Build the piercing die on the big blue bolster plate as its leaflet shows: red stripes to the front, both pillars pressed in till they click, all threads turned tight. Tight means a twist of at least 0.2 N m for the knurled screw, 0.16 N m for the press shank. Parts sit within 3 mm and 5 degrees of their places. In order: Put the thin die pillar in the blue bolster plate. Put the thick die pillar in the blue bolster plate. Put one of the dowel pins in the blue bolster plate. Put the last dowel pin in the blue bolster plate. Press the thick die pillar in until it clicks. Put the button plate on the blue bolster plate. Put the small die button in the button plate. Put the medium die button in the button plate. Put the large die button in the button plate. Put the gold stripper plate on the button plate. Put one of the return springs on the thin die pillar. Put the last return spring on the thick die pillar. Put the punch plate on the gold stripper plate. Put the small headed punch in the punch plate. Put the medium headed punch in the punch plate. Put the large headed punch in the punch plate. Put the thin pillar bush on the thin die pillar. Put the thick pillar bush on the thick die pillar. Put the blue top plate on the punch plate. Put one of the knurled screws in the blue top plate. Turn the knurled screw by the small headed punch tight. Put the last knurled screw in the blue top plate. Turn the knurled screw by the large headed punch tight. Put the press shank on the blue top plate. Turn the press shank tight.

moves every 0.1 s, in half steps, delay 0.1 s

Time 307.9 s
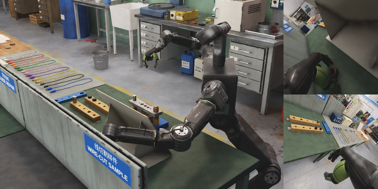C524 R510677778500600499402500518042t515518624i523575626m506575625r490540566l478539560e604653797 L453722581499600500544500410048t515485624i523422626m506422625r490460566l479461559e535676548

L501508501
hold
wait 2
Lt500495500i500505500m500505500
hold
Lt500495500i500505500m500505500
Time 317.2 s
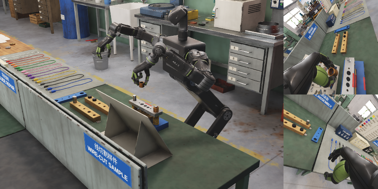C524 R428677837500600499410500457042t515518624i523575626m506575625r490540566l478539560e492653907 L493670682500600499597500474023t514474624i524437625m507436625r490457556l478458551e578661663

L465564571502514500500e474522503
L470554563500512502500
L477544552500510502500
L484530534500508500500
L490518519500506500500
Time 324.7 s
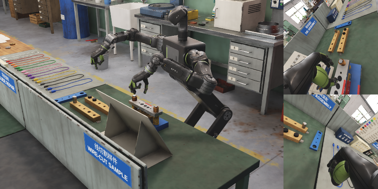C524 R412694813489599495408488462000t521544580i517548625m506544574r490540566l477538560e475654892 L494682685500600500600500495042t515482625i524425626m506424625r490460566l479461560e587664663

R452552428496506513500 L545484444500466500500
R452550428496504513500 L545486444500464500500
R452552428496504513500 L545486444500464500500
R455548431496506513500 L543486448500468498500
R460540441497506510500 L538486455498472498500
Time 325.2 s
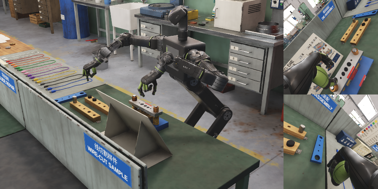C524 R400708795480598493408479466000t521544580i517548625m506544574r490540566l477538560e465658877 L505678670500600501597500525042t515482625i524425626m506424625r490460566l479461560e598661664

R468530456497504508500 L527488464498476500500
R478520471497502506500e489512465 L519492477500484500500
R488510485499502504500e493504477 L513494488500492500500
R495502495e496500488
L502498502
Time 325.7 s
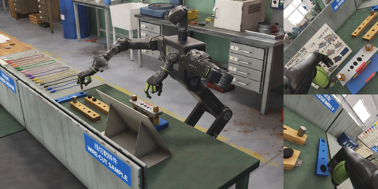C524 R392716783474596492409473469000t521544580i517548625m506544574r490540566l477538560e460662864 L511676661500600500590500543042t515482625i524425626m506424625r490460566l479461560e604659666

hold
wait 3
R501498504 L501498504
hold
R501498504
hold
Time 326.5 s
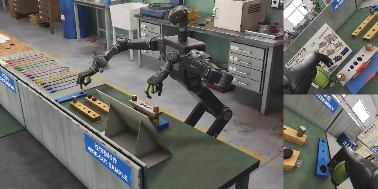C524 R392716783474596492409472469000t521544580i517548625m506544574r490540566l477538560e460662864 L511676661500600500590500543042t515482625i524425626m506424625r490460566l479461560e604659666

hold
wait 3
R502508502
R502516500
R500522498498500500500
R500522500
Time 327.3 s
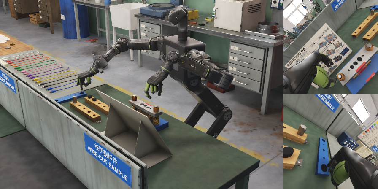C524 R392718783474596492409473470000t521544580i517548625m506544574r490540566l477538560e460663864 L511676661500600500591500543042t515482625i524425626m506424625r490460566l479461560e604659666

R502518500
R500510500
hold
R502500502
hold
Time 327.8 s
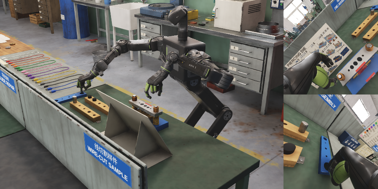C524 R392722783474596491409472470000t521544580i517548625m506544574r490540566l477538560e460666863 L511676661500600500591500542042t515482625i524425626m506424625r490460566l479461560e604659666

hold
hold
R500502502
R501506504
R500508502
R500506502
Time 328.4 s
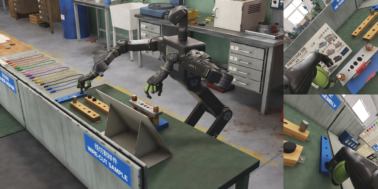C524 R392724783474596491409472470000t521544580i517548625m506544574r490540566l477538560e461667863 L511676661500600500591500543042t515482625i524425626m506424625r490460566l479461560e604659666

R502506502
R500506502
hold
hold
hold
R512498515
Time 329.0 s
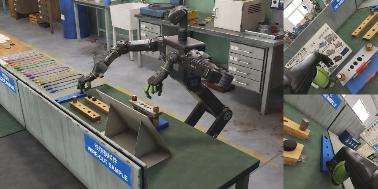C524 R392725783474596491409472470000t521544580i517548625m506544574r490540566l477538560e461667863 L511676661500600500591500543042t515482625i524425626m506424625r490460566l479461560e604659666

R524498527502500500500
R536498540
R543500549e517492548
R551500548i501496499
R556500543i501495499
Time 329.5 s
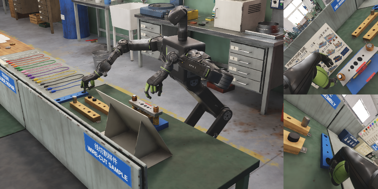C524 R398725790474596492409472469000t521544580i516553626m506544574r490540566l477538560e463666871 L511677661500600500591500543042t515482625i524425626m506424625r490460566l479461560e604659666

R561500534i501494498
R562500528
R565500520
R566500511i501493498
R567500503e508498513
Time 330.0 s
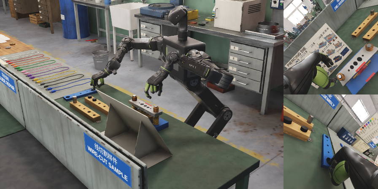C524 R416725798473596492409472470000t521544580i517553626m506544574r490540566l477538560e470667884 L511676661500600500591500543042t515482625i524425626m506424625r490460566l479461560e604659666

R568500499i501492497e505500505
R567500491i501490497e500504498
R566500483i501491497e494510487
R563500475i502490496e487508480
R563500471i502489496
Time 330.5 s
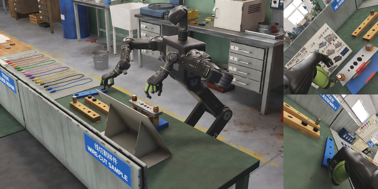C524 R432725797473596492409472470000t521544580i517551625m506544574r490540566l477538560e470668884 L511676661500600500591500542042t515482625i524425626m506424625r490460566l479461560e604659666

R560500466i502490496
R557500460
R555500458502500500500i501493497
R555500458i500495498
R555498456e479518434
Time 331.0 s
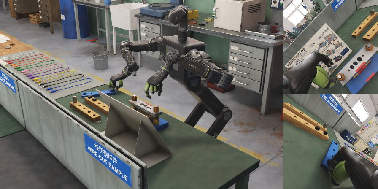C524 R447726788474596492409472470000t521544580i518545623m506544574r490540566l477538560e465672874 L511676661500600500591500543042t515482625i524425626m506424625r490460566l479461560e604659666

R552500455i501496498e481516430
R552500453e484520425
R550500451e488520423
R550500449i501494498
R548500449
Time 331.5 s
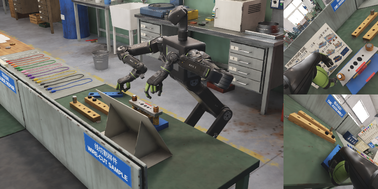C524 R461726775474596492409473470000t521544580i518545623m506544574r490540566l477538560e461677855 L511677661500600500591500543042t515482625i524425626m506424625r490460566l479461560e604659666

R545500448
R543500448i500497498
R543500446e510514420
R541500444i500497499e512508420
R539500442i500497499
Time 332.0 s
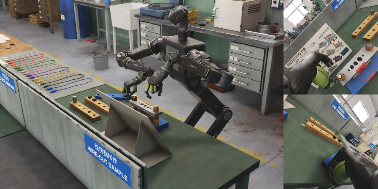C524 R473726760474596492408473470000t521544580i518545623m506544574r490540566l477538560e462683830 L511676661500600500591500543042t515482625i524425626m506424625r490460566l479461560e604659666

R536500441500498502500
R534500439i500499499
R530500437i500499499
R524500434
R518498435e525498442
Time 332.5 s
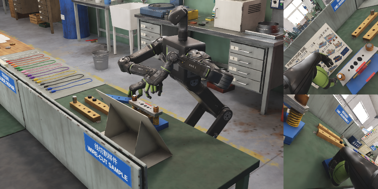C524 R482726744473596493409472470000t521544580i518545623m506544574r490540566l477538560e468686813 L511676661500600500591500543042t515482625i524425626m506424625r490460566l479461560e603659666

R512498442e522494451
R508498451i499500500e517494461
R503498463i499501500e514496472
R503498477e510498483
R501498496i499502501e501498496
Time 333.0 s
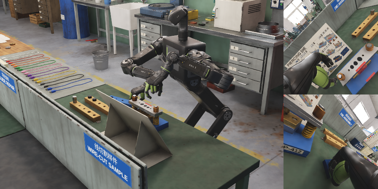C524 R484726732473596493409472470000t521544580i518545623m506544574r490540566l477538560e472685804 L511677661500600500591500543042t515482625i524425626m506424625r490460566l479461560e603659666

R499498508i499502501
R499498510
Ri499503501
Ri500501500
hold
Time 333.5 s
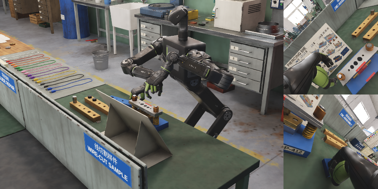C524 R484726732473596492409472469000t521544580i517548625m506544574r490540566l477538560e472685805 L511677661500600500590500543042t515482625i524425626m506424625r490460566l479461560e603659666

R500494502
R500476502i500499500
R500454502
R502442502i500500501
R502442502e494466489
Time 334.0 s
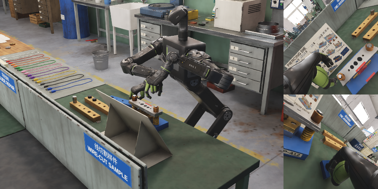C524 R484720732473596492409472469000t521544580i517547624m506544574r490540566l477538560e471682804 L511677661500600500591500543042t515482625i524425626m506424625r490460566l479461560e603659666

R500464502e495474493
Re497488496
R501498504
hold
hold
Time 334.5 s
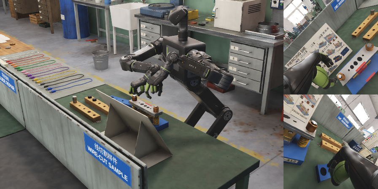C524 R484713732473596492409472469000t521544580i518547624m506544574r490540566l477538560e470678803 L511677661500600500591500543042t515482625i524425626m506424625r490460566l479461560e603659665

Rt500500508i499510503m500500504
Rt498492529i499526505m499505522
Rt496468542i503545502m498528543l501501500
Rt495450533i504546497m498551543
Rt497455514i506531496m499551526
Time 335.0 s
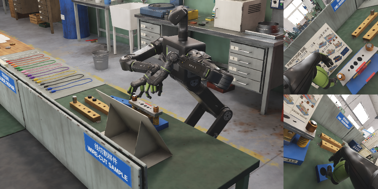C524 R484713732473596492409472469048t517515624i519588628m504570618r490540566l478539560e470678803 L511677661500600500591500543042t515482625i524425626m506424625r490460566l479461560e603659666

Rt498473500i505518496m503536507l501500500
Rt499489497m502517500
hold
hold
Rt500499500
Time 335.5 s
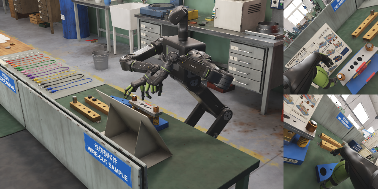C524 R484713732473596492409472469096t515488623i524605624m506606625r490540566l479539560e470678803 L511677661500600500591500543042t515482625i524425626m506424625r490460566l479461560e603659666

hold
hold
R485500512497494496500t500509502i500496501m500495500 L493500525500494500500t500504500i500495500m500496500
R467502525497486492500t500512502i500488501m500488500 L483504551502490502500t500516500i500484500m500484500
R449504539498476488500t500508501i500488501m500488500 L470508575504488501500t500516500i500484500m500484500e462504491
